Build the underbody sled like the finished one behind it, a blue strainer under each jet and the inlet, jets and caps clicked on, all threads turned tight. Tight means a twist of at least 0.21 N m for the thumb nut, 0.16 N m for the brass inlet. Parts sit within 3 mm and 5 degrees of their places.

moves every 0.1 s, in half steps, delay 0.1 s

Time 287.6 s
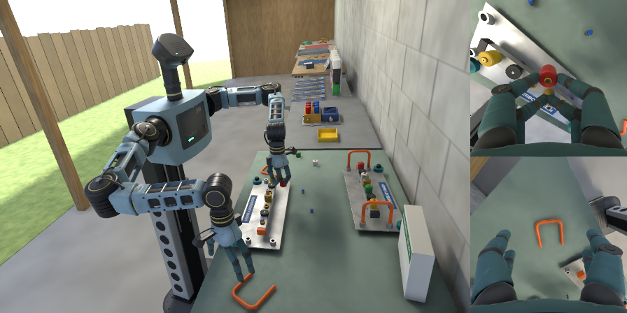C525 R480645398500600500437500578112t518435631i519565631m481565631r481435631e404594413 L526656508500600501542501409021t518518630i519481631m481494627r481504627e532583583

L418484368497496500500
L419484370
L424486376497498500500
L432490388497498500500
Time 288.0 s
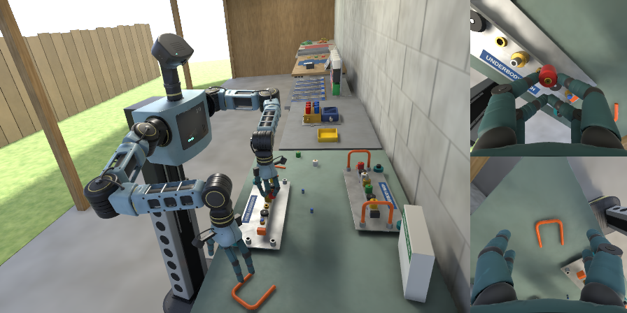C525 R480645398500600500437500578112t518435631i519565631m481565631r481435631e404594413 L512653485500600501544501410021t518518630i519481631m481494627r481504627e527584559

L447510416497498500500
L464530444497498500500
L483540473
L495536491
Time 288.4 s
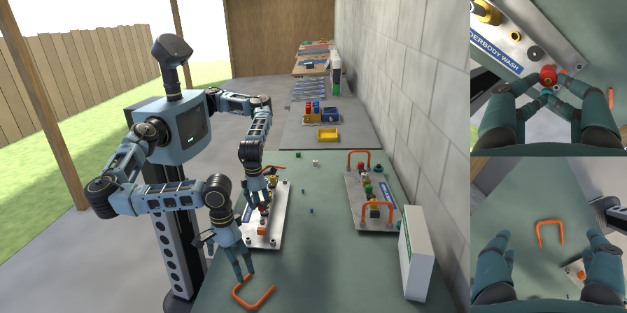C525 R480645398500600501437500578112t518435631i519565631m481565631r481435631e404594413 L502654468500600501545501411021t518518630i519481631m481494627r481504627e516587543

L500526500
L501516502
L500508503
L500504503
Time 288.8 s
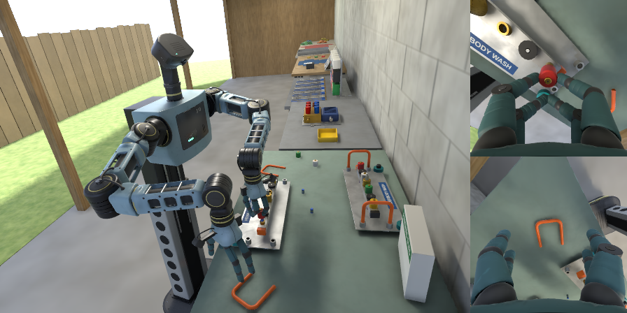C525 R480645398500600500437500577112t518435631i519565631m481565631r481435631e405594413 L501659467500600500546500411021t518518630i519481631m481494627r481504627e514589541

hold
hold
hold
hold
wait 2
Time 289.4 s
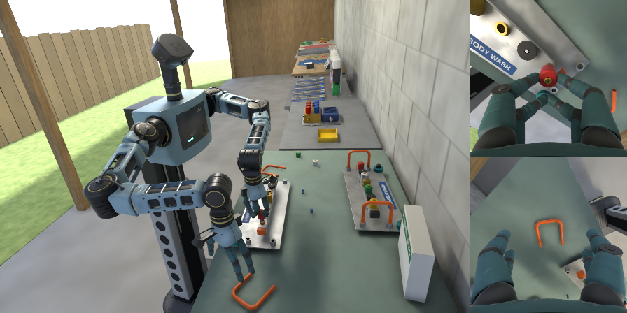C525 R480645398500600501437500578112t518435631i519565631m481565631r481435631e404594413 L501660467500600500545500411021t518518630i519481631m481494627r481504627e514590541

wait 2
L500504503
L500510503
L498514501
L498514501
L498514501
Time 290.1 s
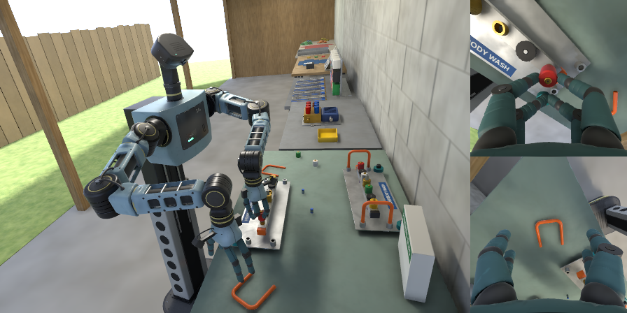C525 R480645398500600501437500578112t518435631i519565631m481565631r481435631e404594413 L501662466500600500545500411021t518518630i519481631m481494627r481504627e514591541

L500514503
L500512503
L498510504
L498508504
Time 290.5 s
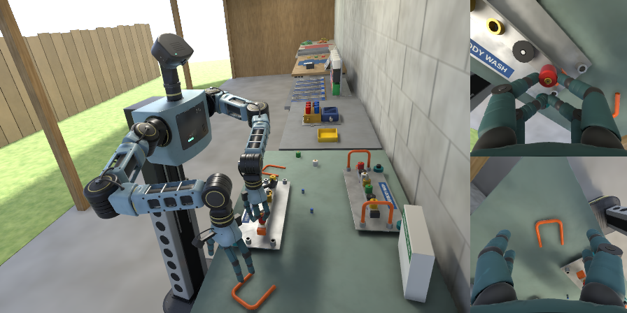C525 R480645398500600501437500578112t518435631i519565631m481565631r481435631e404594413 L501664466500600500546500411021t518518630i519481631m481494627r481504627e513592540

hold
hold
L500498503
hold
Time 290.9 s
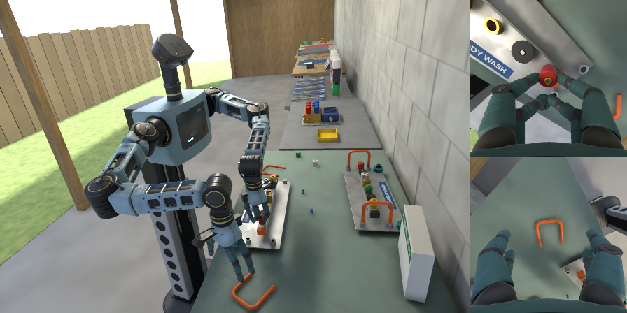C525 R480645398500600501437500578112t518435631i519565631m481565631r481435631e404594413 L501665466500600500545500411021t518518630i519481631m481494627r481504627e513592540

hold
hold
hold
hold
L499498506
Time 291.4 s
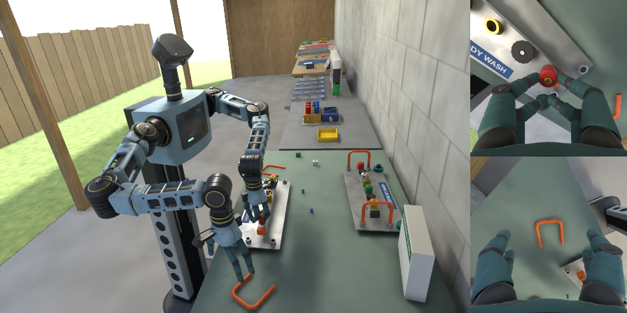C525 R480645398500600501437500578112t518435631i519565631m481565631r481435631e404594413 L501665466500600500545500411021t518518630i519481631m481494627r481504627e513592540

hold
hold
hold
L500502503
L500506503t500483493i500529486m500517490r500484490
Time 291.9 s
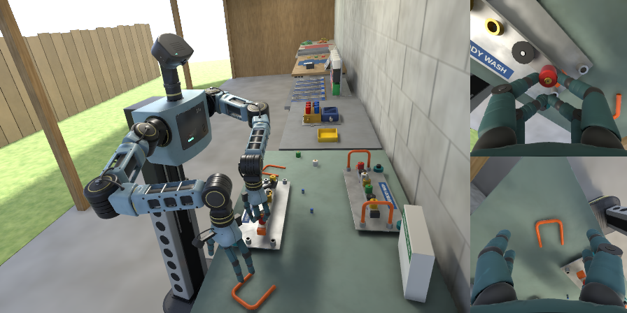C525 R480645398500600501437500578112t518435631i519565631m481565631r481435631e404594413 L502665467500600500545500411021t518518630i519481631m481494627r481504627e514592541

Lt500494498i500510497m500506497r500494497
Lt500501500i500499500m500499500r500501500
Lt500503500i500497500m500497500r500503500
L498498504t500505500i500496500m500495500r500505500
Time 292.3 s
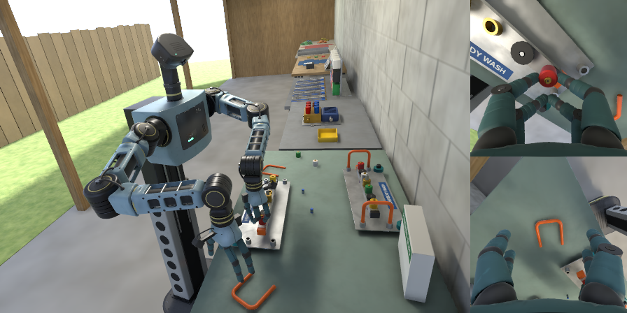C525 R480645398500600500437500578112t518435631i519565631m481565631r481435631e404594413 L502666467500600500545500411023t518519630i519479632m481493628r481505627e513593540

L498488504t500506500i500495499m500489502r500513502
L498476504t500503501i500498500m500488503r500514503
L497470503t500500501i500500499m500490503r500512503
L495472504t500496500i500505500m500501502r500499502
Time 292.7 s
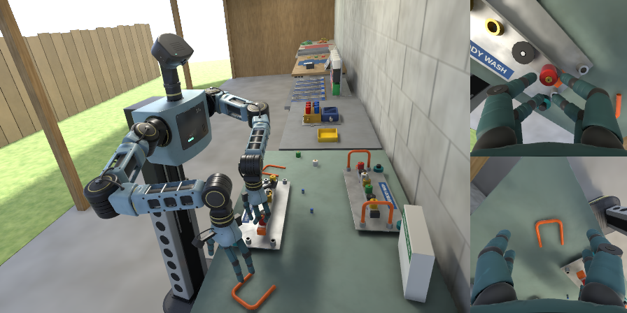C525 R480645398500600501437500578112t518435631i519565631m481565631r481435631e404594413 L502665467500600500545500411034t518525631i519475631m481483629r481516629e514592541

L497480505t500494500i500505500m500503501r500498501
Lt500494500i500505500m500504500r500496500
L500496503t500495500i500505500m500505500r500495500
Lt500495500i500505500m500505500
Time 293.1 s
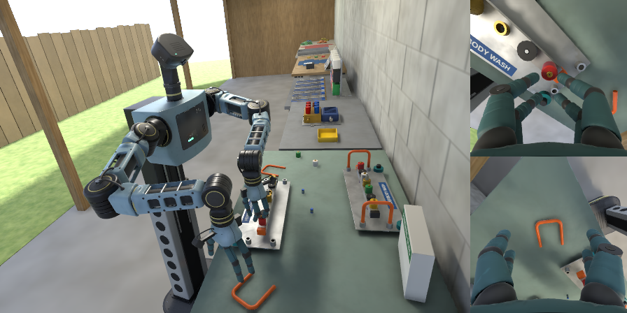C525 R480645398500600501437500578112t518435631i519565631m481565631r481435631e404594413 L501661467500600500545500411024t518519631i519479631m481483631r481517631e514590541

Lt500495500i500505500m500505500r500496500
Lt500495500i500505500m500505500r500495500
L498506504t500495500i500505500m500505500
L498514504t500495500i500505500m500505500r500495500
